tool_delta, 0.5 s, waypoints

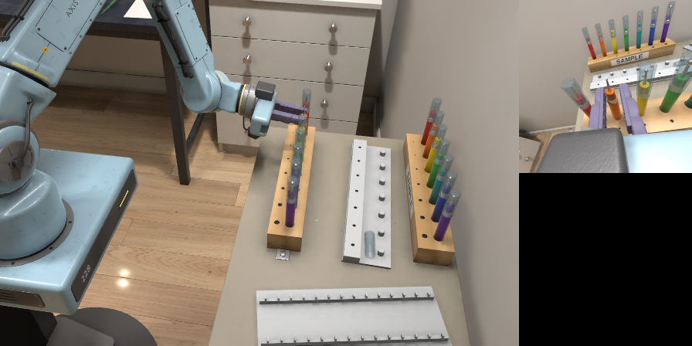R 84 565 808, 97 14 -19, -19 1 -98, 19. Camera 684, 0 67 74, 100 -1 0

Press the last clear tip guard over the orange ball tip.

R500499481500500500501
